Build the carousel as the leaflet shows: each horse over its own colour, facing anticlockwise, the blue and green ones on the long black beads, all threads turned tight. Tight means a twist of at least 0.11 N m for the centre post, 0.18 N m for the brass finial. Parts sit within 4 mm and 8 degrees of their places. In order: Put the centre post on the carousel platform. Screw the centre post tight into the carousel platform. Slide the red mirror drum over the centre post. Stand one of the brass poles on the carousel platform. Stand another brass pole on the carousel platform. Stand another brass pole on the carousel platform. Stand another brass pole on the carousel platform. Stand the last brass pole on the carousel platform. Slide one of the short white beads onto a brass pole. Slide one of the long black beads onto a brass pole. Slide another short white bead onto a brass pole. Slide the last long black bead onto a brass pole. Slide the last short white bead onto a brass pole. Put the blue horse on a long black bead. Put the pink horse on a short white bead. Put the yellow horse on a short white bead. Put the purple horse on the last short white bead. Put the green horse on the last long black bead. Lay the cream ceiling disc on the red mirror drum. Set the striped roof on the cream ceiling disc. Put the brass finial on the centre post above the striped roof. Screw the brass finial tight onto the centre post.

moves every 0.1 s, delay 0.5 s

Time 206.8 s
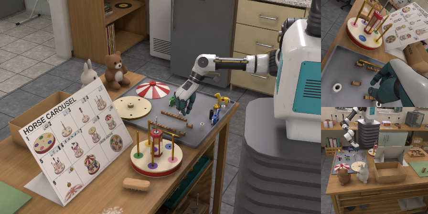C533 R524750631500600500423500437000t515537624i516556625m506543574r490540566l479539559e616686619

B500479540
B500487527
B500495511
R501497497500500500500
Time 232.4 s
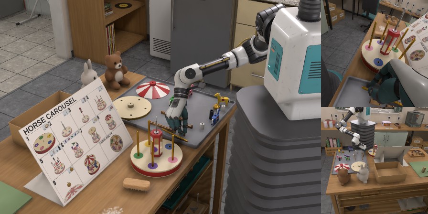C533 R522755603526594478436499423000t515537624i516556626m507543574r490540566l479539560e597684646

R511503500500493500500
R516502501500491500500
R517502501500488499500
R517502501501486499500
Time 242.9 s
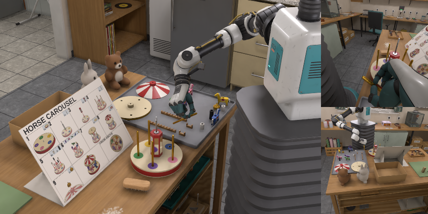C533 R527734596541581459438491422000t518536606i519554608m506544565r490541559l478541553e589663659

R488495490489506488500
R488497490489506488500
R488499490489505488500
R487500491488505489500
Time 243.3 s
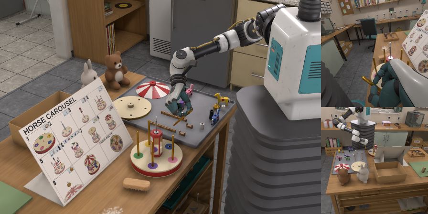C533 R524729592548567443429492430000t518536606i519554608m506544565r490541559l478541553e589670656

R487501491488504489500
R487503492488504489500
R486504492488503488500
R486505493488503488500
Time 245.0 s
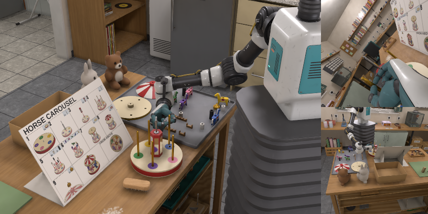C533 R508731581554500416416500446000t518536606i519554608m506544565r490541559l478541553e573698627

Ri501495497r500501499
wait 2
R501503500
R502507500500500499500
R502508500
R501506499
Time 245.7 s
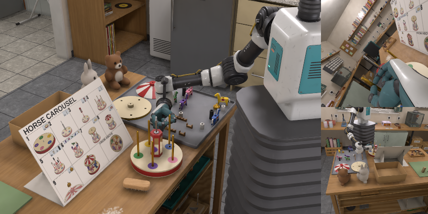C533 R508731581554500416416500446000t518536606i519554608m506544565r490542558l478541553e573698627

R501505499
R501504499
hold
R500500499
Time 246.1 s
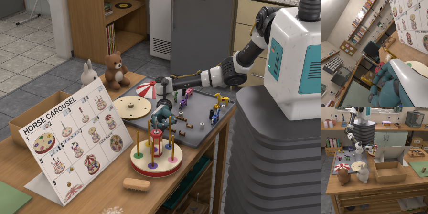C533 R508733582554500416416500446000t518536606i519554608m506544565r490542558l478541553e572698626

hold
hold
hold
R500504499
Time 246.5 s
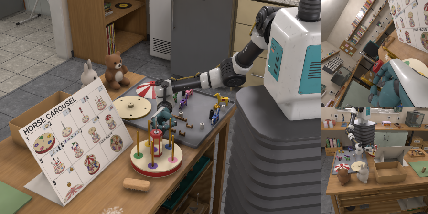C533 R509736582554500416416500446000t518536606i519554608m506544565r490542558l478541553e571699625

R500509499500501501500
R500511498
R500508498
R500504498
hold
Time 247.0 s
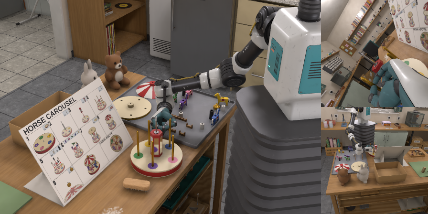C533 R508737582554500416416501446000t518536606i519554608m506544565r490542558l478541553e570699624

hold
hold
Rt500501500i501498499
Rt501500500i500499500
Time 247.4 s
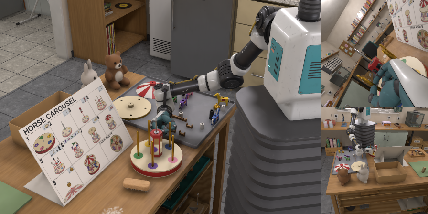C533 R508740581554500416416500446000t518536606i519554608m506544565r490542558l478541553e568699622

Rt500498500i500502500
Rt500496500i499504500
Rt499492500i498510499m500500502r500500502l500500502
R501498499t499495501i499508500m500498504
Rt499498500m500498504r500497504l501498503
Rm500500506r500498504l501498503
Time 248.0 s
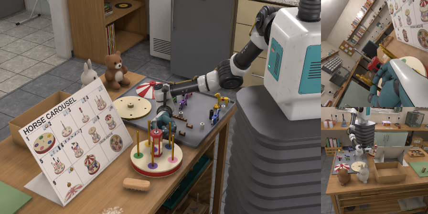C533 R508741581554500416416500446000t519536607i519554608m506544565r490542558l478541553e568699622

R500492499m500501505l500499504
R500480499r500500502l500500503
R500469500r500500502
R501463500m500500501r500500502l501500501
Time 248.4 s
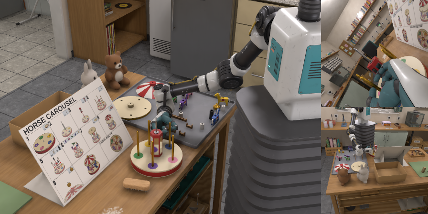C533 R508741581554500416416500446009t518529607i518562608m506544567r490542559l478541554e568699622

R502463501500499501500r500500502
R505465503501497503500
R506475506502495505500
R507488508503494506500
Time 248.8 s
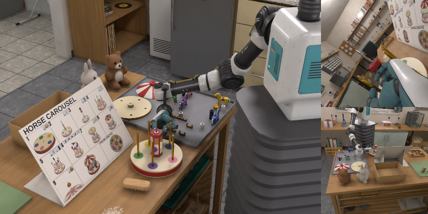C533 R508738581554500416416500446009t518530607i518564608m506543573r490540564l478539558e570699624

R507499507503494506500
R505502505503495505500
R503502503502497503500
R502500501
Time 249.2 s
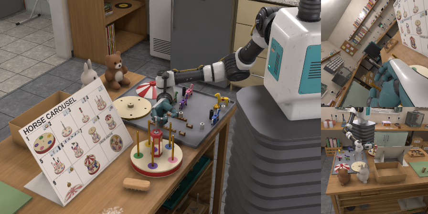C533 R509724582555502417417499445009t518530607i518564608m506543574r490540566l479539559e576695632

hold
hold
hold
Rt500500501i499501502
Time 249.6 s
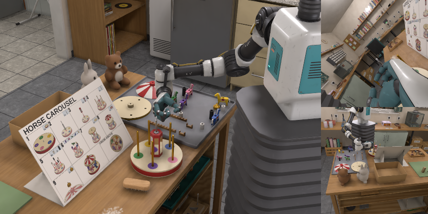C533 R512722585561510421421495439009t518530607i518564608m506543574r490540566l479539559e575693635

Rt501494508i498509511
Rt501481517i497525517
Rt500469516i497534513
Rt499470509i500527505
Rt498476500i501514499
Rt497488498i501506498
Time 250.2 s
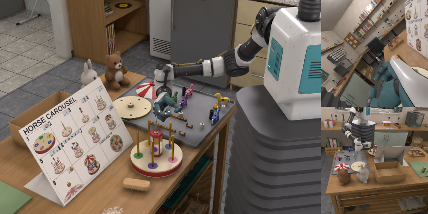C533 R512723586561511422422494438011t518529609i517566612m506543574r490540566l479539559e575693635

Rt498494498
hold
hold
hold
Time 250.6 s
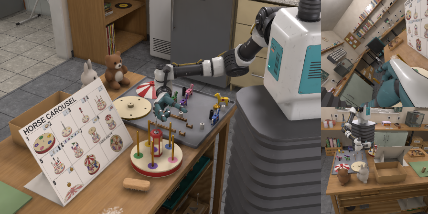C533 R512723586561511422422494438061t518496625i515601625m506543574r490540566l479539559e575693635

hold
R503500502501498502500t500506501i500498500
R505502505502496504500t500517501i500489500
R507505508504494506500t500517501
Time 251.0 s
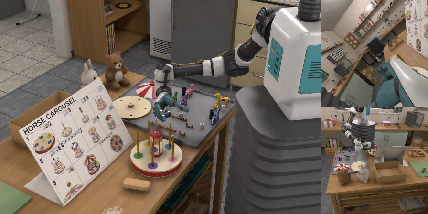C533 R512723586561511422422494438070t515488623i515601625m506543574r490540566l479539559e575693635

R509506510505492508500t500514500i500493499
R511507511505491509500t500514500i500491499
R511507511505491509500t500514500i500488500
R511507511505491509500t500513500i500488500
R511507511505491509500t500510500i500488500
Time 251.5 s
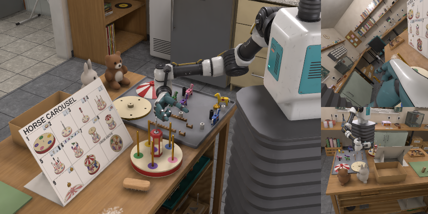C533 R513724588564514424424493435054t516499624i515593627m506543574r490540566l479539559e575693635

R511507511505491509500t500499500i500498500
R511507511505491509500t500503499i501494499m500500498r500501498l500500499
R511506511505491509500t500502500i500495500m500501500r500501500l500500501
R511507511505492509500i500496500m500500501r500500501
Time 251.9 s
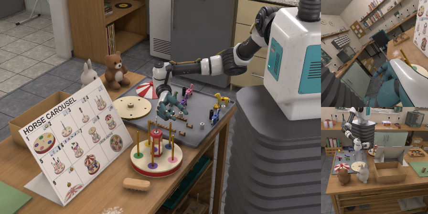C533 R517728593569527433433489426031t515516624i515581625m506543574r490540566l479539559e573692635

R512507511505492509500t499499500i499501500m500500501r500500501l500500501
R512507510505491509500t500505499i500496499m500500499r500500499l500500499
R512507510505491509500t500501500i500499500m500501500r499500500l500500499
R511507510505491509500t500503500i500497500m500500499r500500499
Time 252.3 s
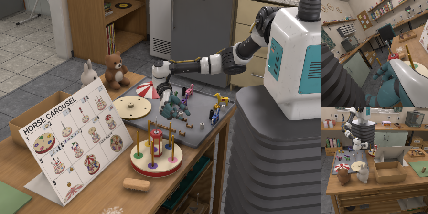C533 R522732598573540444445486418022t515521624i516573625m506543573r490540565l479539559e573691636

R511507511505491509500t500504500i500495500m500500497r500500497l500500497
R512507511505491509500t500501500i500499500m500500501r501500500l501500500
R512507511505492508500t500498500i500502500
R512507511505492508500t500497501m500500502r500500502l500500502
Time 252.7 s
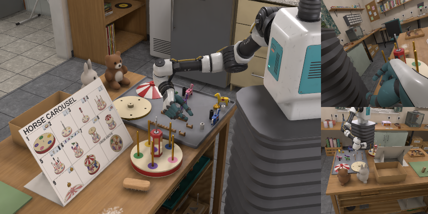C533 R527736604573554457458486410016t515525624i515569625m506544573r490540565l479539559e575690638

R512507510504491509500m500500501l500500501
R512507510505491509500
R512508511505492509500
R512507511505492509500
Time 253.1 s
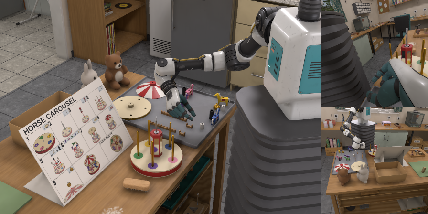C533 R531739608570564468469487406013t515527624i516567625m506544573r490540564l479539558e577689639

R512507510505491509500
R512507511505491509500
R512508510505492508500
R511508510504492508500
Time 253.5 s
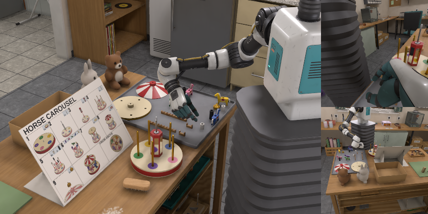C533 R535743613565574481482491402017t515524625i516569625m506544574r490540566l479539560e580688642

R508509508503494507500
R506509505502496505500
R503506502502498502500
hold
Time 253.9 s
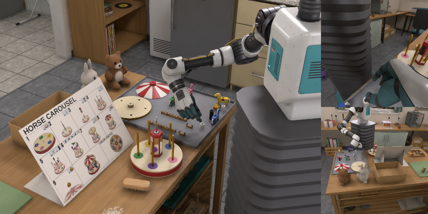C533 R540747619557582493494495400017t515524625i516569625m506544575r490540566l479539560e585685645

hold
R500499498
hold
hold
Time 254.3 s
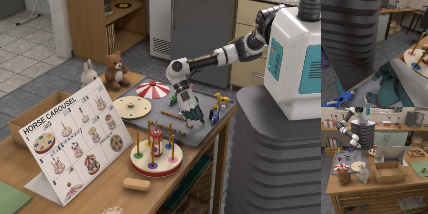C533 R543751622550587500502499400017t515524625i516569625m506544575r490540566l479539560e588683647

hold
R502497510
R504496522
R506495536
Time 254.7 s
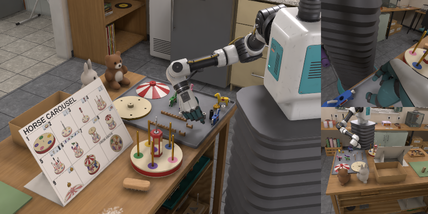C533 R543752622550587501502500400017t515524625i516569625m506544575r490540566l479539560e589684646

R507496542
R507499537
R505502526
R503502513
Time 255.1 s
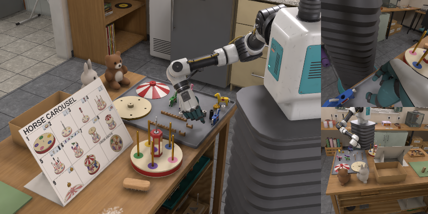C533 R543751624550587501502500400017t515524625i516569625m506544575r490540566l479539560e589683647

hold
hold
hold
hold
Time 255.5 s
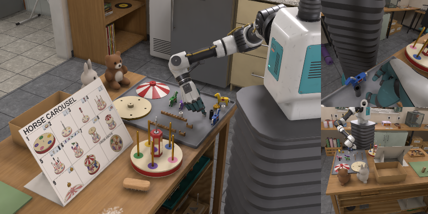C533 R546751641550587501502500400017t515524625i516569625m506544575r490540566l479539560e587675653

hold
R499499499
hold
hold
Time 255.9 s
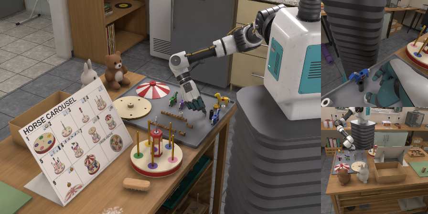C533 R546752642550587501502500400017t515524625i516569625m506544575r490540566l479539560e587675653

hold
R501496504
R502494510
R503497512
R503501510
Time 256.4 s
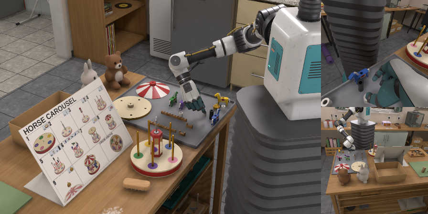C533 R546752642550587501502500400017t515524625i516569625m506544575r490540566l479539560e587675652

R502502505
hold
hold
hold
R500506499
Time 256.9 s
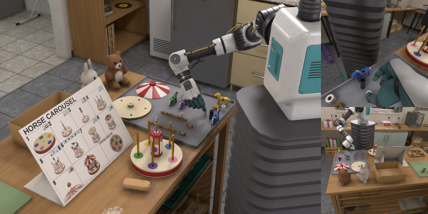C533 R546751645550587501502500400017t515524625i516569625m506544575r490540566l479539560e587674653

R500513499
R500516499
R500513499
R500509499
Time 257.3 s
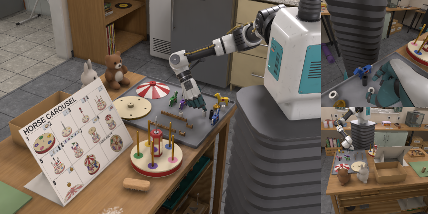C533 R547752647550587501502500400017t515524625i516569625m506544575r490540566l479539560e587674653

R500506499
hold
hold
hold
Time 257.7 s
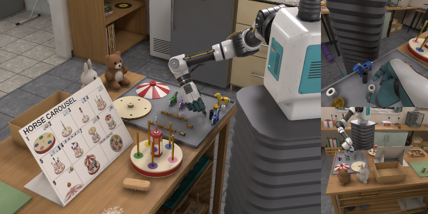C533 R547757647550586501502500400017t515524625i516569625m506544575r490540566l479539560e586679650

Rt500507499i500497500
hold
Rt500506500i500497501
Rt500503500i500497500
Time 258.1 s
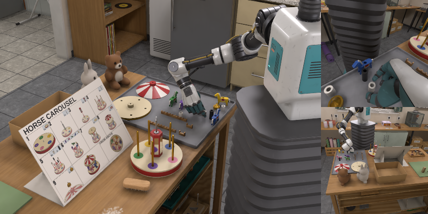C533 R547760647550587501502500400017t515524625i516569625m506544575r490540566l479539560e585682647

Rt500503500i500495500
Rt500504500i500494500
hold
Rt500500499i500498499
Rt500505498i501494498m500500498r500500499l500500499
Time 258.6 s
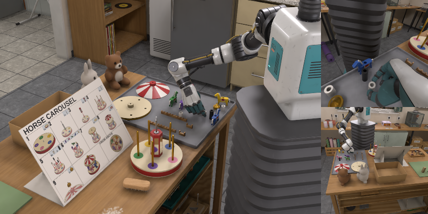C533 R547760647550587501502500400009t515531624i516567626m506544575r490540566l479539560e585682647

Rt500508497i501492497m500500497r500500497l500500497
R500497499m500500497l501500497
R500492498t501508498m500500497r500500497
R500485498m500500497r500500497l501501498
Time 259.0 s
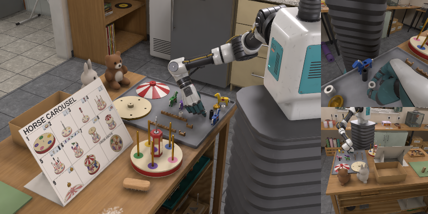C533 R547760647550587501502500400006t515533625i515563626m506544575r490540566l479539560e585682647

R498477497500501500500m500500497l500500498
R494472493500503500500m500500497r500500497l500500498
R481473481500508500500m500500497r500500497l500500498
R469476469500513500500
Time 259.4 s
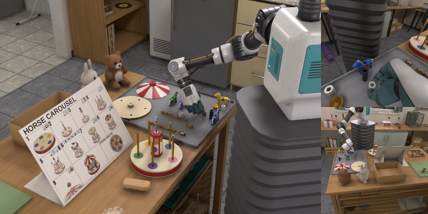C533 R547759647550587501502500400005t515533624i516562625m506544572r490540563l479539557e585682647

R461477462500517500500m500500497r500501498l500501498
R459477460500518500500
R459477459500518500500m500500497r499501498l500501498
R460478459499518500500
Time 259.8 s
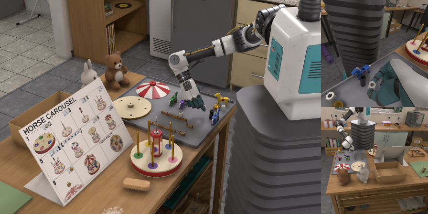C533 R544750644550587499498500400005t515533624i516562625m507544567r490540559l479540554e586673654

R460478460499518500500
R460478461500518500500m500501499r500502499l500501499
R460478460500518500500
R460478460500518501500
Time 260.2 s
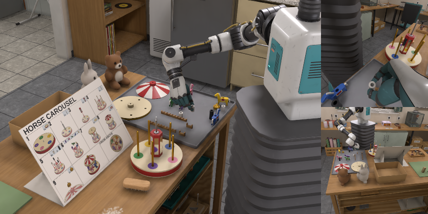C533 R530742630549587489478501403005t515533624i515562625m507544565r490541557l479541552e583673653

R460477460500518501500
R460478460500518500500
R462478461500518500500
R464480463500517500500
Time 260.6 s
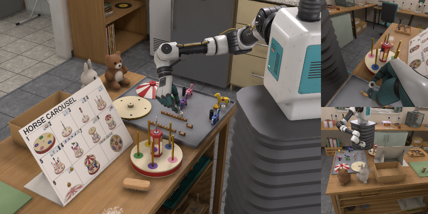C533 R514734614545586478455500411005t515533624i515562625m507545563r490542556l478542551e579677650

R473488472500513500500
R481496480500509501500
R491500490
hold
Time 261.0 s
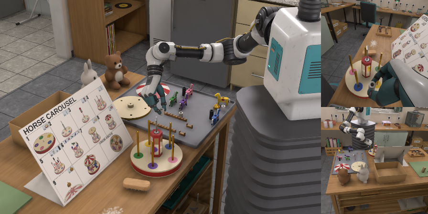C533 R496725596537586466432500426005t515533624i515562625m507545563r490543556l478542550e572687640

R501499499500500500500
hold
hold
hold
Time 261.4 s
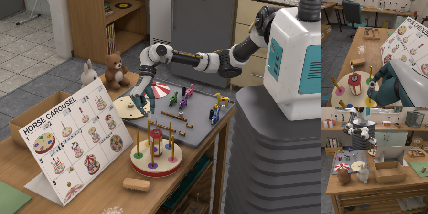C533 R487722588532586461423500436005t515533624i515562625m507545563r490543556l478542550e568692632

hold
R502499499
hold
hold
hold
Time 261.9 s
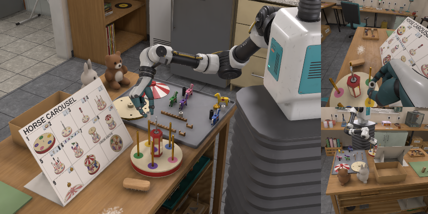C533 R487722588532587461423500436005t515533624i515562625m507545563r490543556l478542550e568693631

R500503500499500500500
R500508501
R500512501
R501514500
R501522499
R501531499
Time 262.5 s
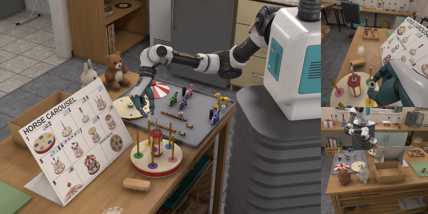C533 R487722588532587461423500436005t515533624i515562625m507545563r490543556l478542550e568693631

R500538499
R500540499500500500500
R500539499
R501536499
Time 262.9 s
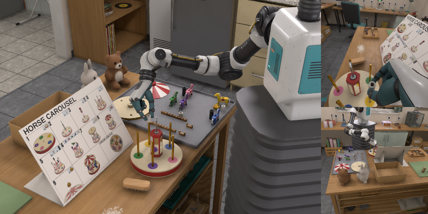C533 R487727588532586460423499436005t515533624i515562625m507545563r490543556l478542550e569694630

R501526499
R501517499
hold
R500501500
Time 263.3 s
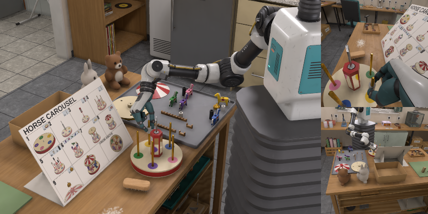C533 R487741588532586460423499436005t515533624i515562625m507545563r490543556l478542550e569699623

hold
hold
R501499499
Rt500504499i500496499
